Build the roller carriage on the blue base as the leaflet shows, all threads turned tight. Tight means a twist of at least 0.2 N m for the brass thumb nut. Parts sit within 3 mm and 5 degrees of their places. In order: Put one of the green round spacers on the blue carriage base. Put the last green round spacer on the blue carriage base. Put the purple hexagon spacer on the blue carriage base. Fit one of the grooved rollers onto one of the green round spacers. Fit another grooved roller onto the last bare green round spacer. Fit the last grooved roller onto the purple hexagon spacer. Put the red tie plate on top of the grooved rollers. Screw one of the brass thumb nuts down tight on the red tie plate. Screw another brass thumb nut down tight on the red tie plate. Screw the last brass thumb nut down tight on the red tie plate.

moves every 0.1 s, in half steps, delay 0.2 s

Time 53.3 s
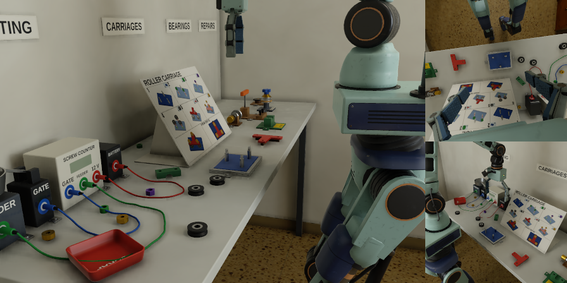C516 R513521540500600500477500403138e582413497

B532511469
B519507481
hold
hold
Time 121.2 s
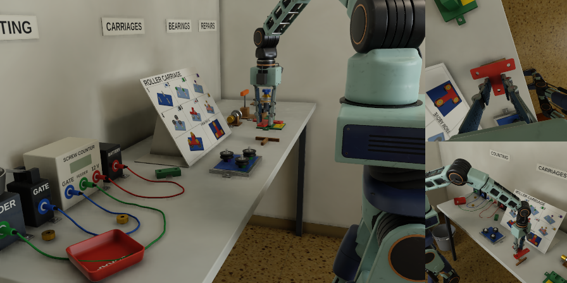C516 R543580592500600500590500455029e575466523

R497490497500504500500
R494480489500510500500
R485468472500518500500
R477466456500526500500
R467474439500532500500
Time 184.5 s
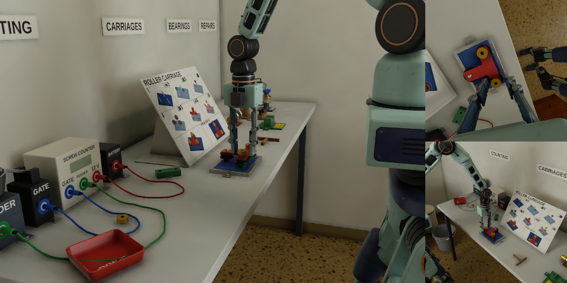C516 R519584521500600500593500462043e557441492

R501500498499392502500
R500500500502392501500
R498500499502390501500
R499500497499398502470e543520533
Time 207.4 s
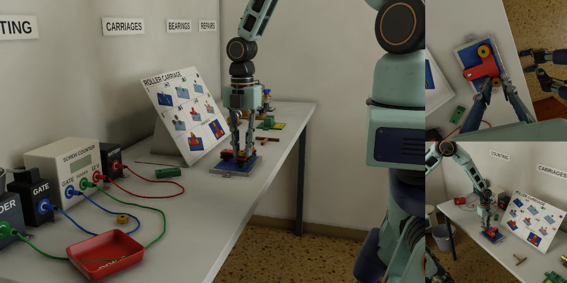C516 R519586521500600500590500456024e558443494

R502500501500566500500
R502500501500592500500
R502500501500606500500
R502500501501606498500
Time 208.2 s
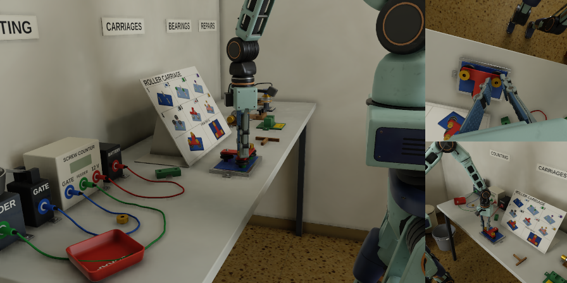C516 R519586521500600500505500400024e550442487

R502502505501608498500
R504502506503608499500
R504502506503604499500
R505502509503606499500
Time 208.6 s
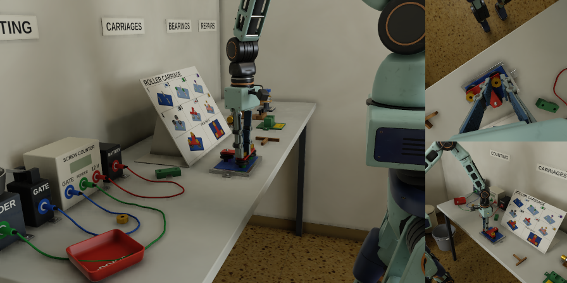C516 R518586520500600499431499427024e543442481

R505502509503608499500
R505502509503606499500
R508502508503608497500
R508502508503606497500
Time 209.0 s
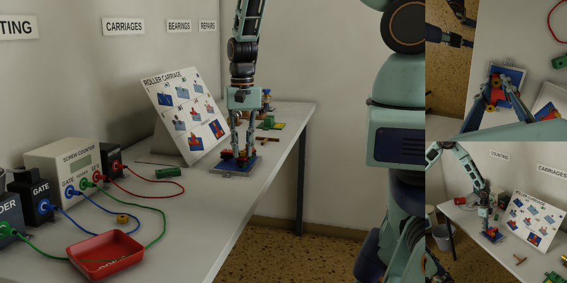C516 R518586520499600499400499497024e537443476

R510502508503606497500
R510504508503608497500
R510504506502606496500
R510504506502608496500
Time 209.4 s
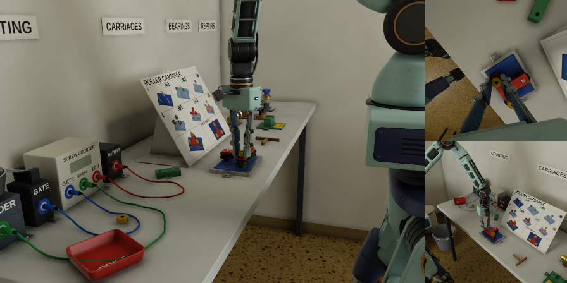C516 R517586520499600499429500570024e530446469

R510504506503608497500
R511504505503608497500
R511504505503606497500
R512504503502604496500
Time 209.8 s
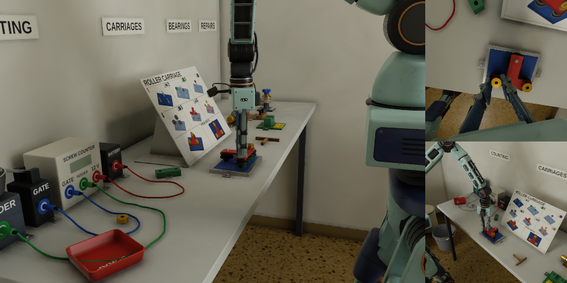C516 R517586520499600499501501600024e524451463

R512504503502584496500
R512504503502564496500
R510504502502544496500
R510504502502528496500
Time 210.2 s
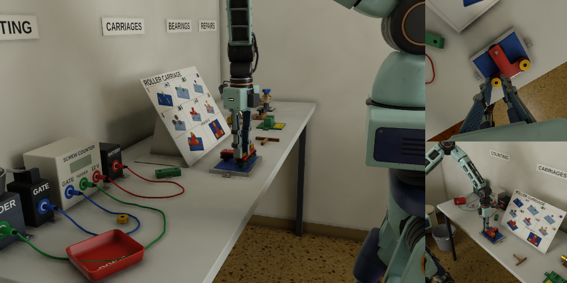C516 R517586520499600499567501574024e519455458

R510504502502516496500
hold
hold
R510504502501502498516
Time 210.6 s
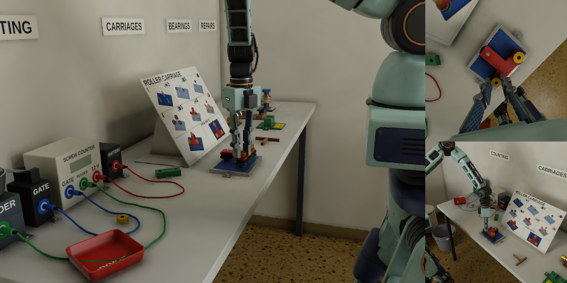C516 R517586520499600500582501557024e517457457

hold
hold
hold
R500500496
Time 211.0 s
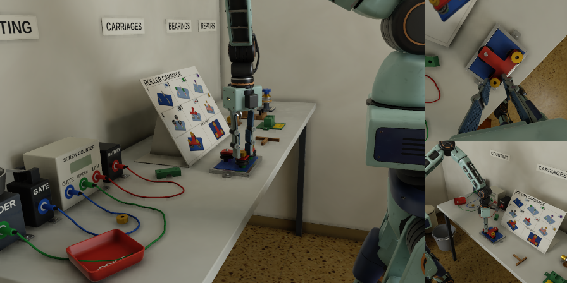C516 R518586521499600500583501555037e517457457

R500490496
R500472500
R500446500
R498432499
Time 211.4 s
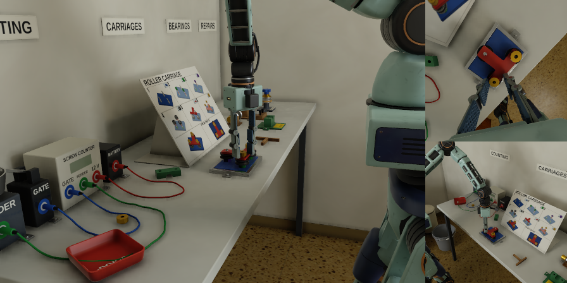C516 R518585520500600500583500555040e517456456

R498438499
R500460500500492500500
R502482501499456497500
R500496500499418497500e518482514
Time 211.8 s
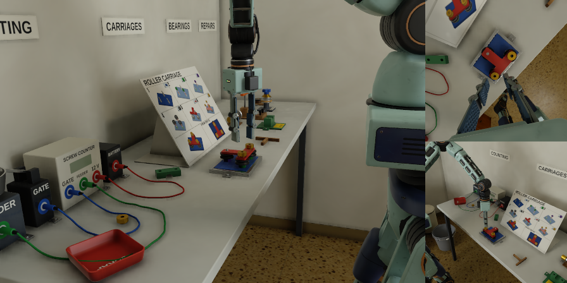C516 R518573520499600500583500555040e521449451

R497500501498400499500
R498500499498396499500
R500500500498396499500
R500500500498396499500
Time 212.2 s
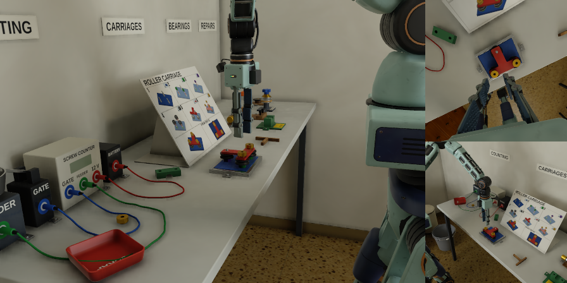C516 R518570520500600500546500589040e525445453

R500500500498396499500
R498500499498396499500
R498500499498396499500e526486521
R498500499499396502500
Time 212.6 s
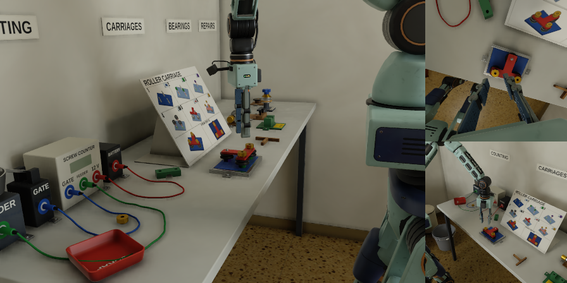C516 R518570520500600500469500595040e532440459

R499500497497396501500
R500500500498396499500
R500500500498396499500
R498500499500396500500
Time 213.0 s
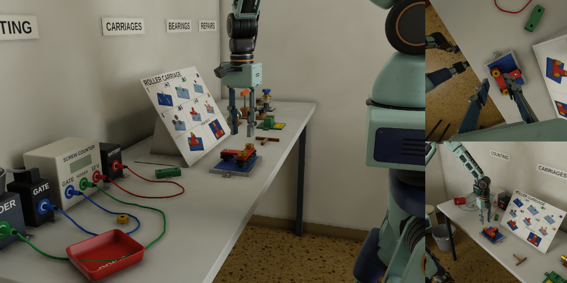C516 R518570520500600500411500546040e538437464

R500500500500394500500
R500500500498396499500
R500500500498396499500
R498500499500402500500
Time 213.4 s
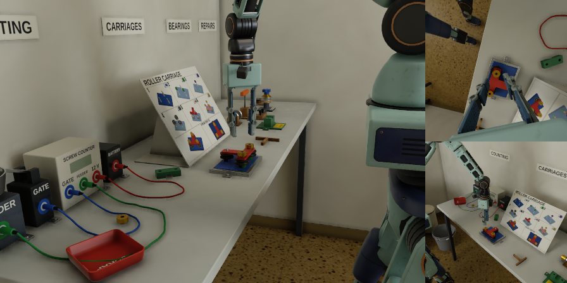C516 R518570520500600500405500469040e544434469

R498500499499438502500
hold
hold
hold
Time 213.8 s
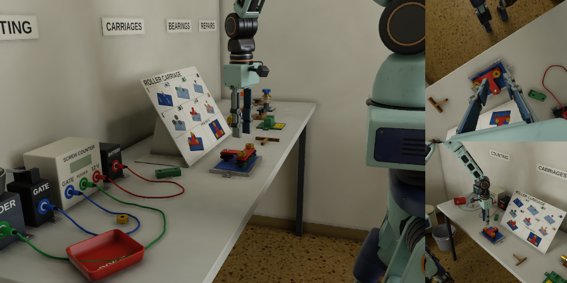C516 R518570520500600500443500418040e549433474

hold
R490500487500500500496
R477502473500496500500
R459502457500486500500
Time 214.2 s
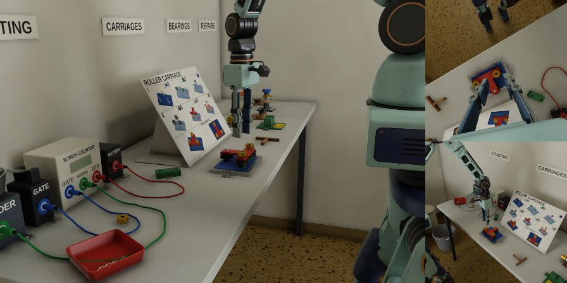C516 R518570520500600500444500417040e549433474

R446502443500478500500
R436502435500470500500
R433502431500464500500
R434502429500462500500e471504466
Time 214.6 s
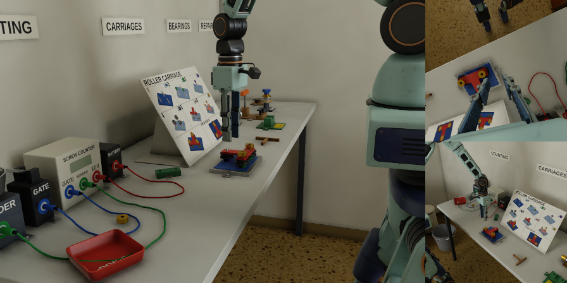C516 R508571510500600500454500411036e546433470

R434502429500464500500
R433502431500464500500
R435504432500462500500
R434504429497462501500
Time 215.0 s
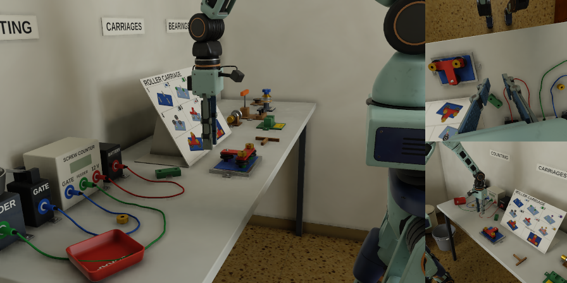C516 R494571494500600500481500402036e540434463

R434502429497464501500
R433502431500464500500
R435502432500462500500
R435502432499462502500
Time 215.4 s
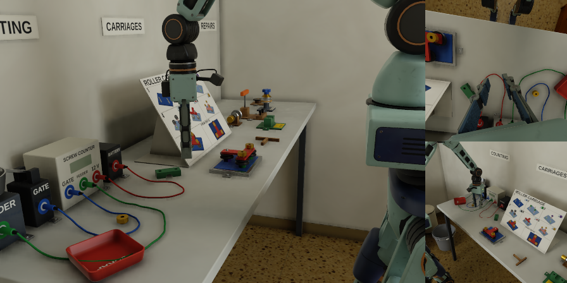C516 R480571479500600500509500400036e535437458

R435502432499464502500
R434504429499464502500
R434504429500462500500
R435508432500462500500
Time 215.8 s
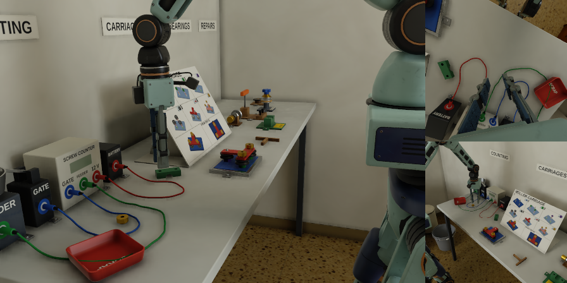C516 R466572464500600500536500407036e528441453

R436518435499464502500
R446540443499466502500
R460560455499472502500
R477568473499482502500
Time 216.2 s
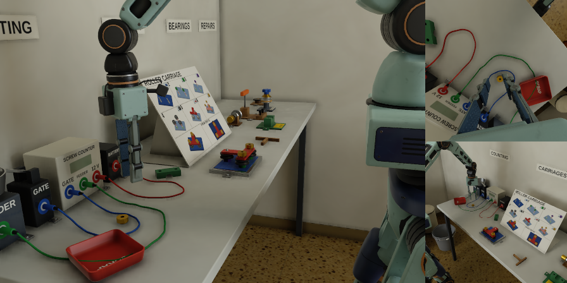C516 R452575449501600500561500421036e521449448

R491564490499492502500
R498550499
R500538500
R499518502
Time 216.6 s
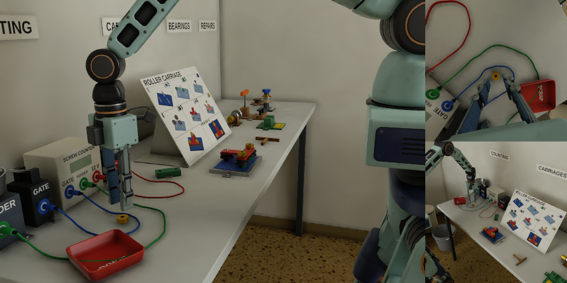C516 R447589444500600500570500428036e513460446

R502506501
R502500501
hold
hold
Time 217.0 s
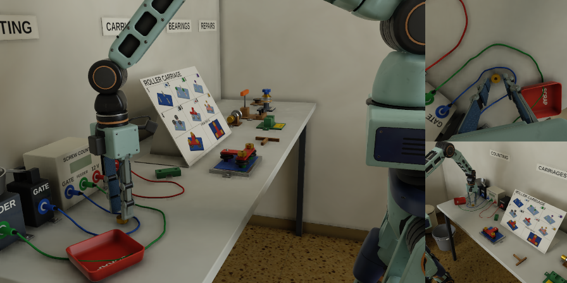C516 R448592444500600500570500428036e512463446

hold
R500508500
R500514500
R499518502
R499514502500500500477
R499510502
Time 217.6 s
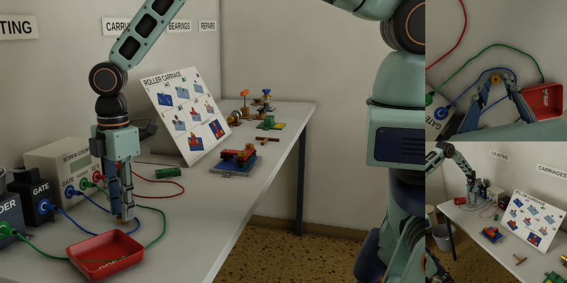C516 R448594444500600500570500428036e511464446

R500506500
hold
hold
hold
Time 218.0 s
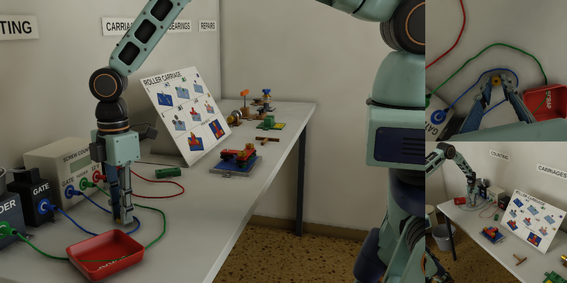C516 R447596445500600500570500428025e510466446

R500500500
R500488500
R500472500
R500446500500498500500
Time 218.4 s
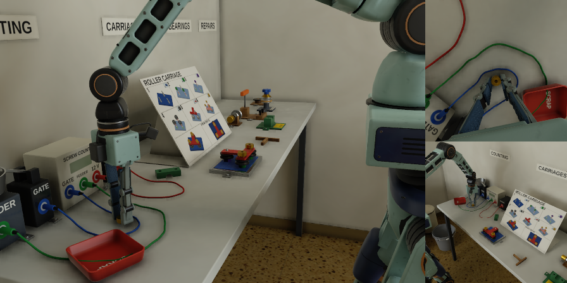C516 R448596445500600500570500428024e510466446

R501432503
R502442505500496500500
R504464506500494500500
R503484503
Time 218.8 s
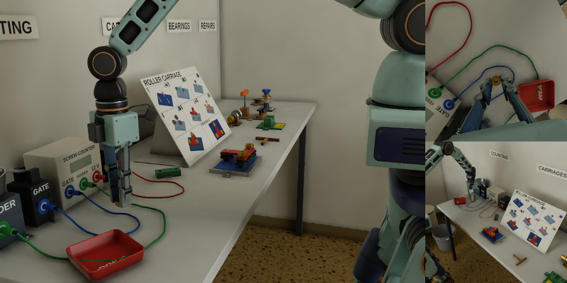C516 R448584445500600500570500429024e514459446

hold
hold
hold
hold
R502490505500496500500
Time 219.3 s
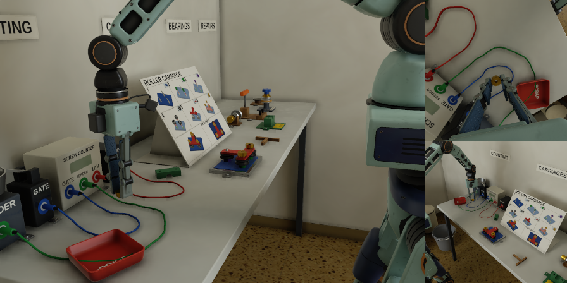C516 R448581445500600500572500431024e516456447

R506478511500490500500
R518464525500482500500
R527460539500472500500
R538470555501466498500
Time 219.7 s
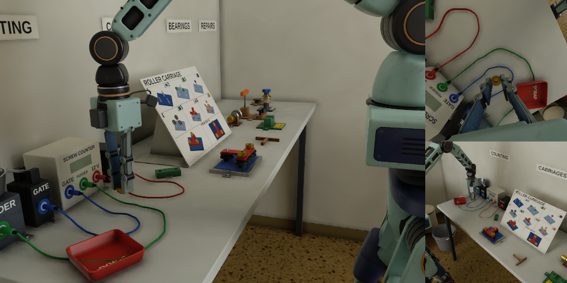C516 R449578447500600500576500435024e517454448

R542484565501464498500
R545492568498464499500
R547496569498464499500
R547500569500464500500
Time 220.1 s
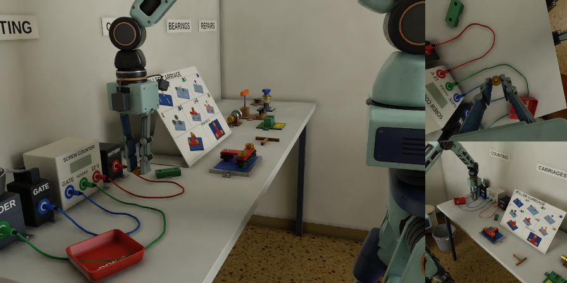C516 R457573459500600500590500456024e524447456

R547500569500464500500
R547500569500464500500
R547500569501464498500e532490537
R548500567501464498500e531492535
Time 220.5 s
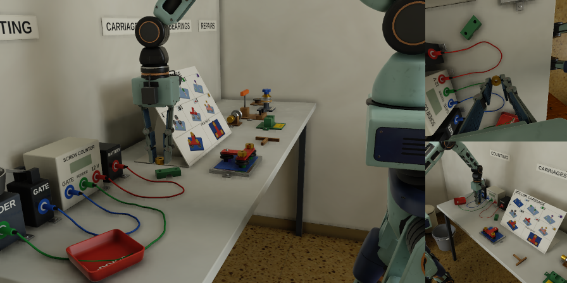C516 R468572475500600500598500482024e531444467

R547498569500464500500
R545500568500464500500
R545500568500462500500
R547500569500462500500
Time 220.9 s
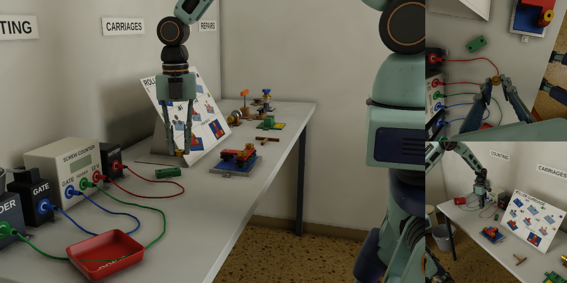C516 R478572490500600500600500509024e538442476

R548500567502464501500
R546500567502464501500
R545500568500464500500
R547500569500464500500
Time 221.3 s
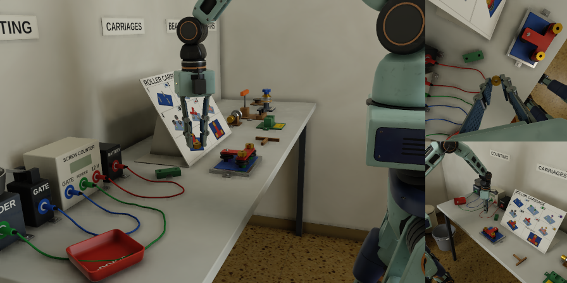C516 R488573505500600500593500536024e547442485

R547500569500464500500
R545502568500464500500
R546506567500464500500
R545520564502468501500
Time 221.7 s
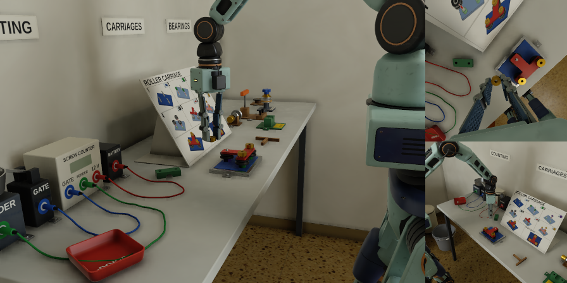C516 R498572520500600500580500560024e556444494

R539532557502474501500
R524536536500484500500e522534537
R508532516e511528526
R505520504
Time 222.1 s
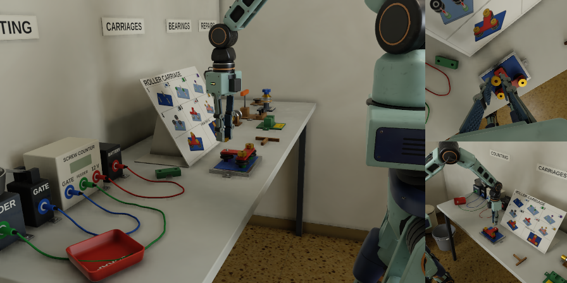C516 R507578533500600500565500576024e564448502

R500506500
hold
hold
hold
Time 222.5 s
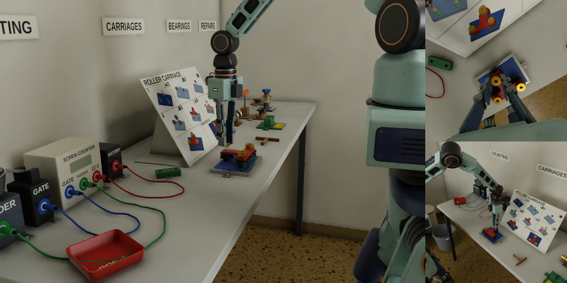C516 R508581534500600500564500577024e565452506

R500500500500498500500
R502502501
R503508503
R504512506
R502512505
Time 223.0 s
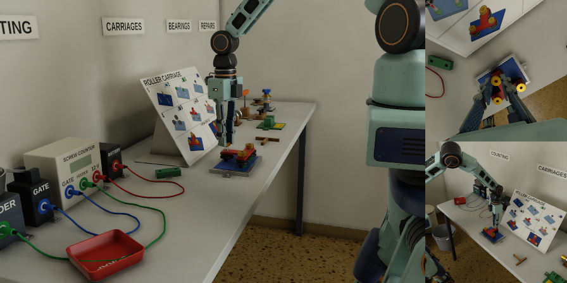C516 R508581535500600500563500577024e565452506

R499508502500508500500
R500504500500518500500
R500502500500542500500
R500504500500578500500
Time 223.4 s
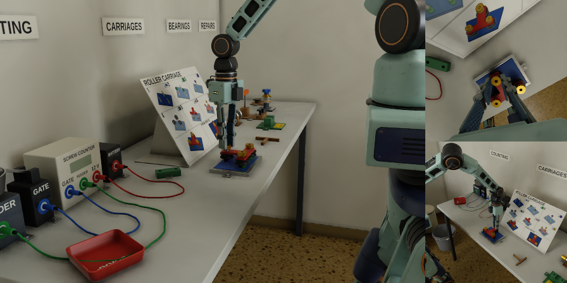C516 R508583535500600500565500576024e565454506

R500504500500600500500
R500504500501606498500
R500504500501608498500
R500504500500608500500
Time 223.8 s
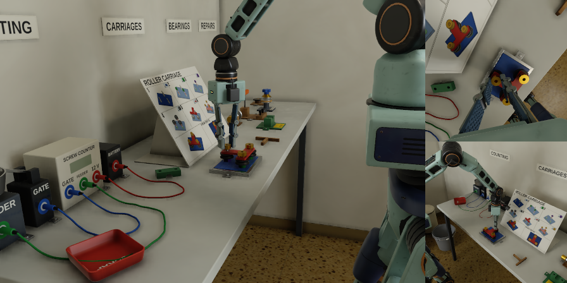C516 R508583535500600500594500534024e561452503

R500504500498608499500
R500506500498608499500
R500506500501608498500
R500506500501608498500
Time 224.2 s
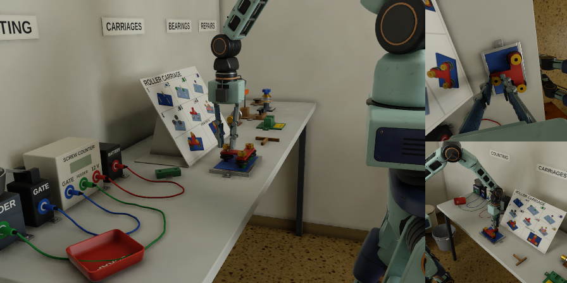C516 R508583535500600500590500456024e554450498

R500506500501610498500
R502506501498610499500
R502506501498608499500
R502506501501608498500
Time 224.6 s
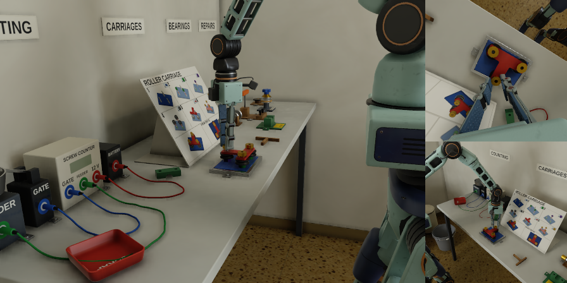C516 R507583535500600500530501405024e547449492

R502506501501610498500
R502506501501610498500
R504508502501608498500
R504508502500608500500
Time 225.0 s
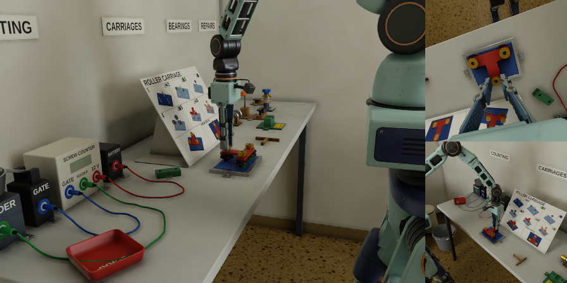C516 R507584535499600500452500413024e541449487

R504508502501610498500
R504508502501608498500
R504508502501608498500
R504508502501610498500
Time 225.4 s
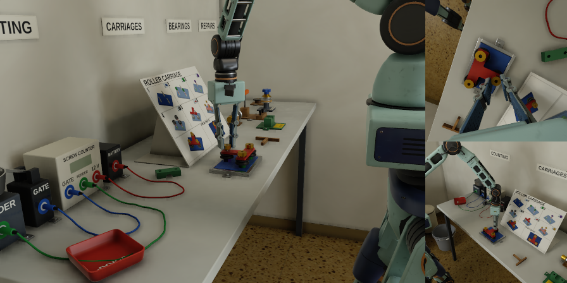C516 R507584535499600500403499475024e534451481

R504508502501608498500
R504508502503608499500
R504508502503608499500
R504508502501608498500
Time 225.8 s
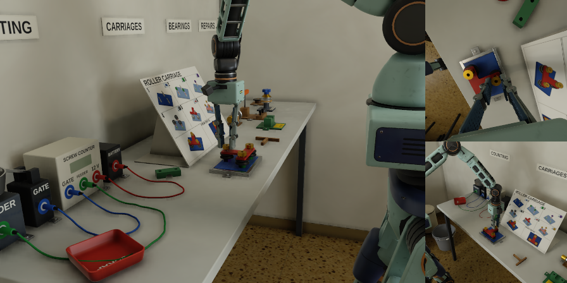C516 R507584535499600500415500553024e528453476

R504508502501610498500
R504508502503608499500
R504508502503610499500
R504508502503608499500
